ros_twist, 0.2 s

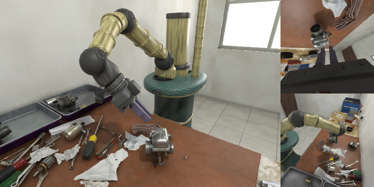R 564 234 161, -37 51 -78, -82 -57 2, 14. Camera 924 500 437, -71 -57 -41, -61 79 -3

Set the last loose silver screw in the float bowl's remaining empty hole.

twist: {linear: {x: -0.060, y: 0.086, z: 0.005}, angular: {x: -1.06, y: -0.36, z: -0.43}}
gripper: {position: 0.014}
